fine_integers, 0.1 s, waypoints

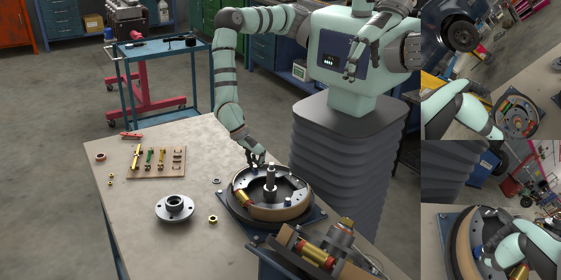R 407 -50 96, -1 -3 -100, -27 96 -3, 4, tips 13 27 104, 14 50 106, 6 38 53. L 445 281 527, 0 0 -100, -100 0 0, 81, tips 13 10 103, 18 -89 104, 3 -90 105. Base. Camera 1151 668 814, -53 -68 -51, -77 63 -3
40706,-4954,9618,4177,-30961,497,384,1308,2743,10389,1356,4993,10551,580,3780,5302,44454,28085,52724,-22194,22212,51,8060,1267,1030,10332,1784,-8903,10426,347,-8952,10525,0,0,0

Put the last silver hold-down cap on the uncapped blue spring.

40659,-4989,9495,4184,-30957,499,117,1306,2759,10498,1356,5087,10558,570,3783,5369,44525,28061,52707,-22230,22206,10,8060,1266,1029,10332,1784,-8903,10426,347,-8952,10525,-3,37,2
